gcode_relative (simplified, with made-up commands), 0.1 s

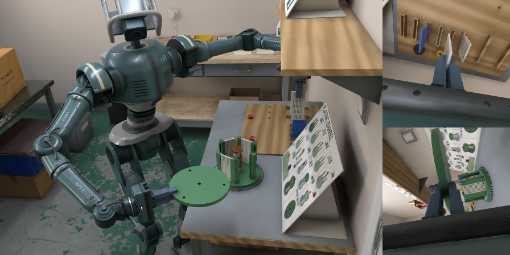R 565 -239 185, 27 96 -2, -1 -2 -100, 12. L 436 511 203, 1 0 -100, -67 74 -1, 3. Base. Camera 1310 -680 905, -71 50 -50, 62 78 -8

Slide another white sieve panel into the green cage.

T1 G91 G1 X0.0 Y0.0 Z0.0 A0.0 B0.0 C0.0 S0.3
T2 G91 G1 X4.5 Y-21.0 Z6.6 A-0.1 B0.1 C1.6 S0.2
